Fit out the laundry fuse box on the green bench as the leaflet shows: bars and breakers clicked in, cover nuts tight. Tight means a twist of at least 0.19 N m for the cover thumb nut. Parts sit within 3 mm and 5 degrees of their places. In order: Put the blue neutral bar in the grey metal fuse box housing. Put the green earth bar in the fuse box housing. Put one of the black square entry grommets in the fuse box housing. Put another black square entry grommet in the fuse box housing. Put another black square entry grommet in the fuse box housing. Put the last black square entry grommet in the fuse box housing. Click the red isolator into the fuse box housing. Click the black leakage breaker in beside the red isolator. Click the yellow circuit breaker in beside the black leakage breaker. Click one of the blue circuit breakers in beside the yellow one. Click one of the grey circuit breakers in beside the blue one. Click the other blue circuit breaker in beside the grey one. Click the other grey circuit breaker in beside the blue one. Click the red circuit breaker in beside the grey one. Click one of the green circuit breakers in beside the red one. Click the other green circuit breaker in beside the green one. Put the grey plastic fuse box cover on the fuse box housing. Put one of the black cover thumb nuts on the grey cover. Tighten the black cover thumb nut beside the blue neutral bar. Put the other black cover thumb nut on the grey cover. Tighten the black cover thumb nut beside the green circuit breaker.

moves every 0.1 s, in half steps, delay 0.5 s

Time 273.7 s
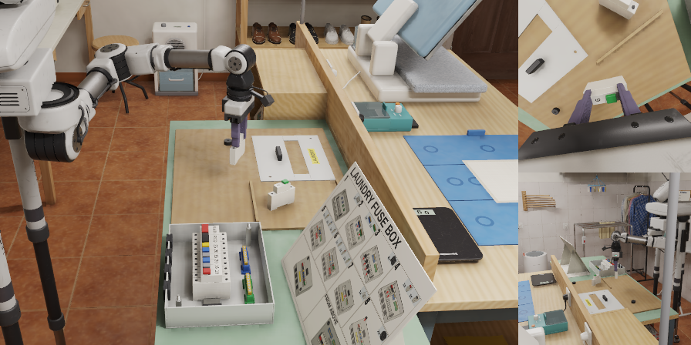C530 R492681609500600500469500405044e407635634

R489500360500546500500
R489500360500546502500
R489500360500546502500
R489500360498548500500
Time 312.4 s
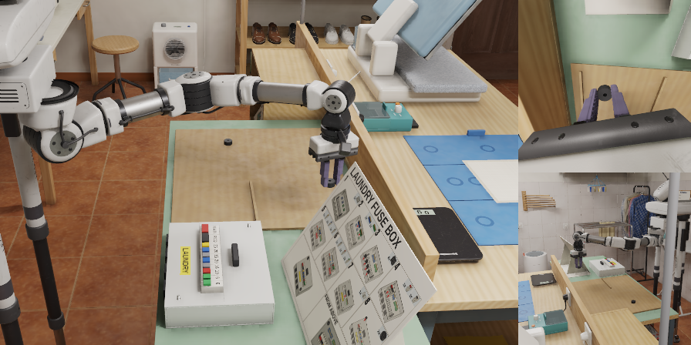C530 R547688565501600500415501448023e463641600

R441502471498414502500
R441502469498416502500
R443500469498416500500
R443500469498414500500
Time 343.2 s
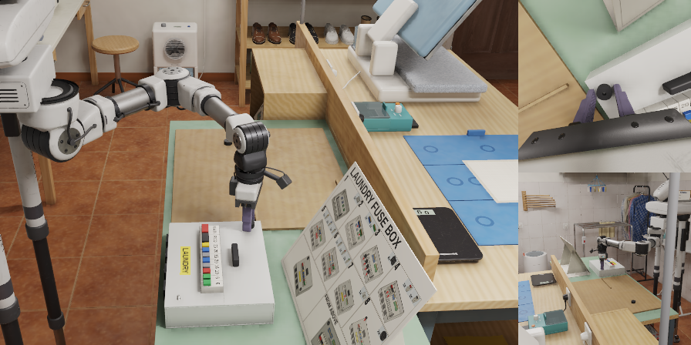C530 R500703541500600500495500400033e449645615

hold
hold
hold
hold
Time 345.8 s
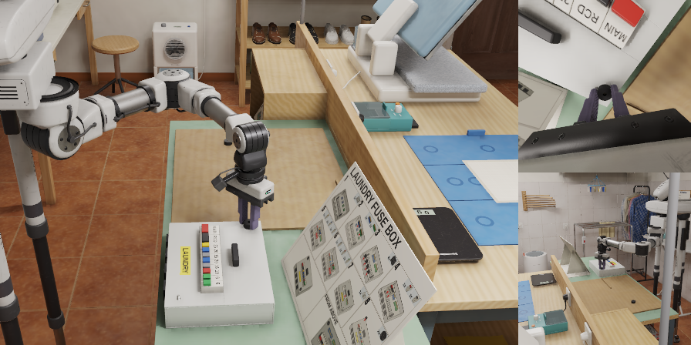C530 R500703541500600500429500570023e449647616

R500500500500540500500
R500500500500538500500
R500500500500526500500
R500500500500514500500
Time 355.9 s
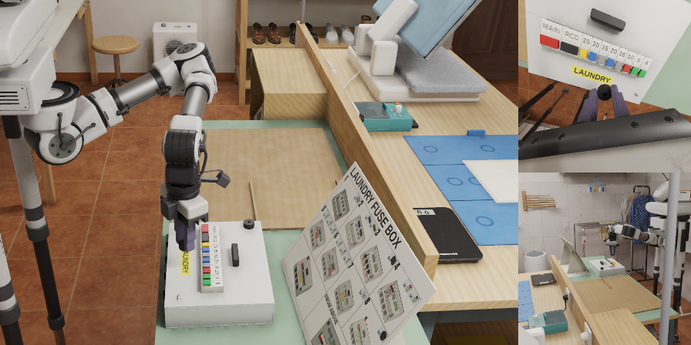C530 R467688493499600501570501429024e468619582

R500518498
hold
hold
hold
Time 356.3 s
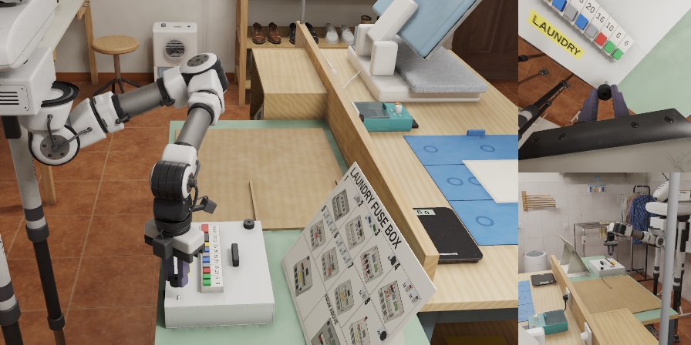C530 R466697477500600501586501448024e474620565

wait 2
R502506504
R505510506
R504512504
R502512500
R500512500
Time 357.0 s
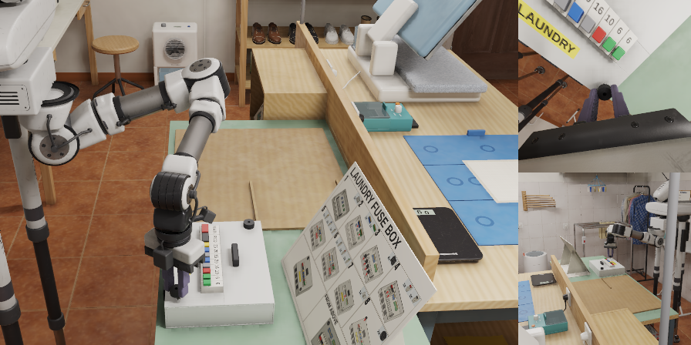C530 R466699476500600500586500449024e474621564

R500510500500508500500
R500506500500548500500
R500506500500592500500
R500506500502616500500
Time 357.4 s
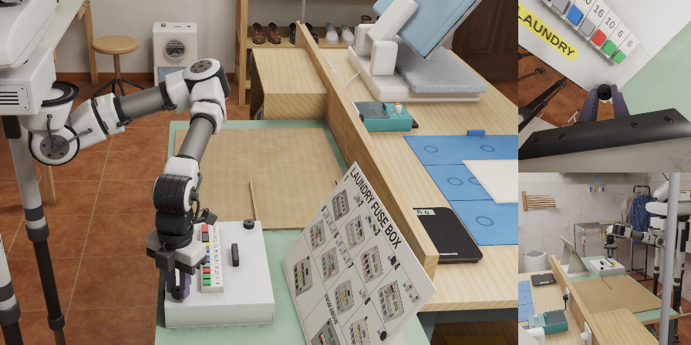C530 R466701477500600500586500449024e475622565

R500506502502622498500
R500506502500624500500
R500506502502624500500
R500506502502622500500e506530503
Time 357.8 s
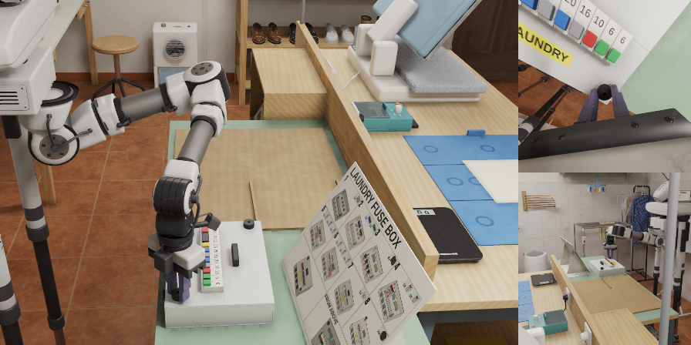C530 R466702477500600500565500424023e475625565

R500506502502622500500
R500506504502622500500
R500506504502622500500
R500506504502622498500
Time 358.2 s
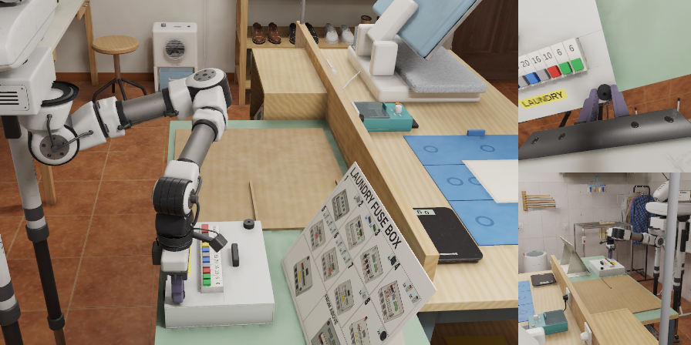C530 R466702477500600500483500401023e476629566

R502506504502624498500
R502506504504624498500
R502506504504622498500
R502506504502622498500
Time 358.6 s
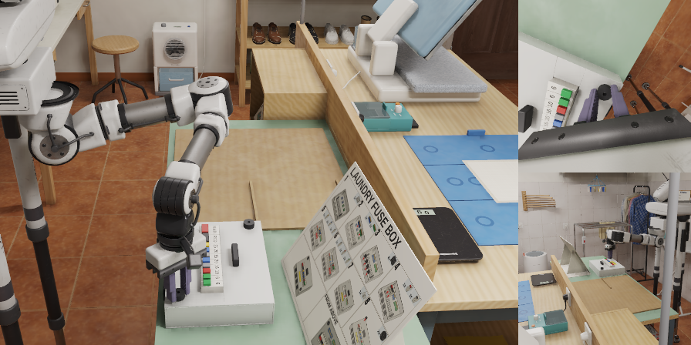C530 R466702477500600499414499449023e477634567

R504506504502622498500
R504504504502622498500
R504504502502622498500e502518502
R504504502502622498500
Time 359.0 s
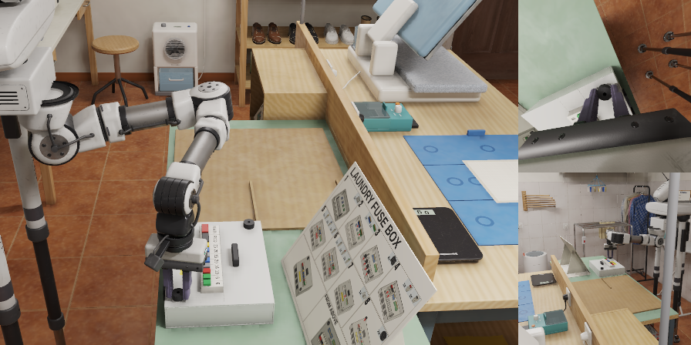C530 R466702477499600499406500534023e478636567

R504504502502622498500
R504504502502622498500
R504504502502624498500
R504504502500624496500
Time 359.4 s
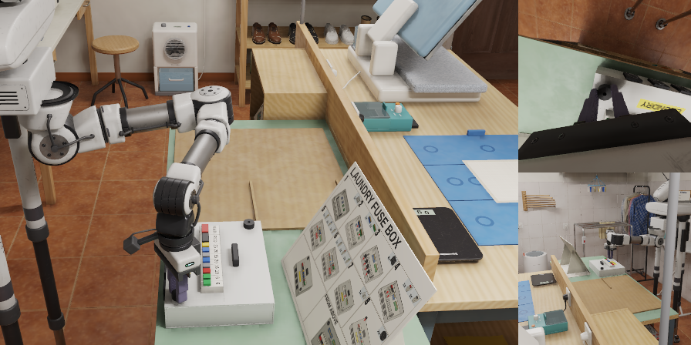C530 R466702477499600500465500594023e478639567

R504504500500622496500
R502504500502622498500
R502504500502614498500
R502504500502574498500
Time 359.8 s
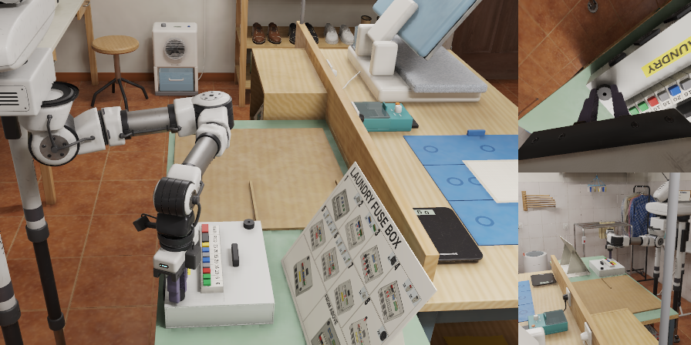C530 R466702477499600500550501587023e478642567

R502504500500530498500
hold
hold
R502504500500500498510
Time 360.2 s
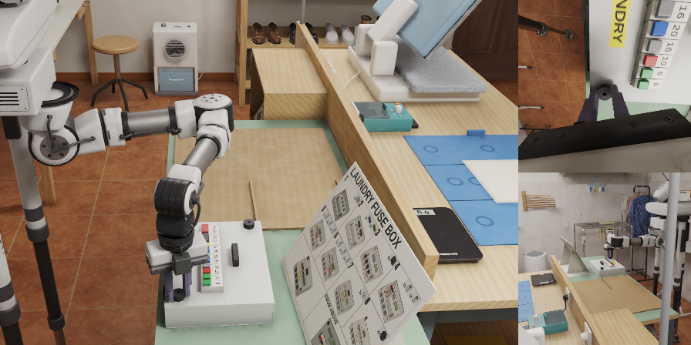C530 R466702477499600500598501520023e478643567

hold
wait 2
R500500500500492500500
R498498500500452500500
R498496500500406500500e500494502
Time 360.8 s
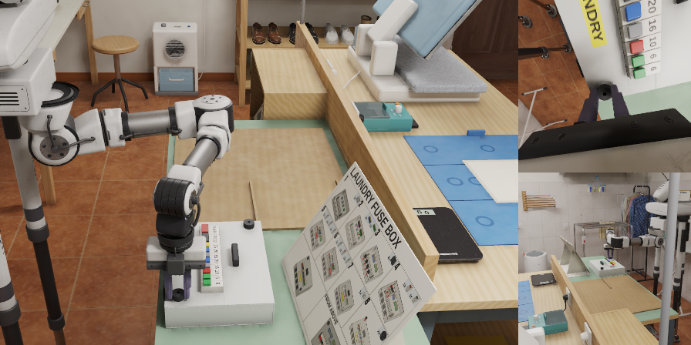C530 R466702477499600500600501507023e478644567

R498496500500382500500
R500498500498378500500
R500500500498378500500
R500500500498378500500
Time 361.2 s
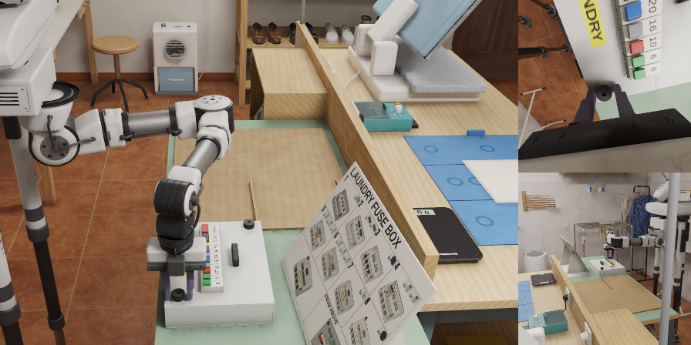C530 R466703477499600500599501512033e478643566

R500500500500378500500e500492500
R500500500500376500500
R500500500498376500500
R500500500498378500500
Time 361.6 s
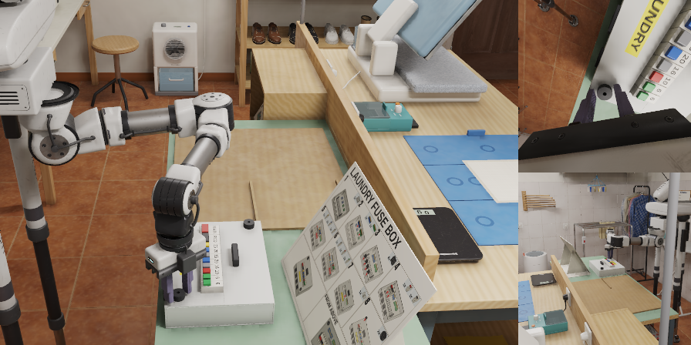C530 R466702477500600500558500582033e478641567

R500500500498378502500
R500500498498376502500
R500500500498376500500e498490500
R500500500500378500500
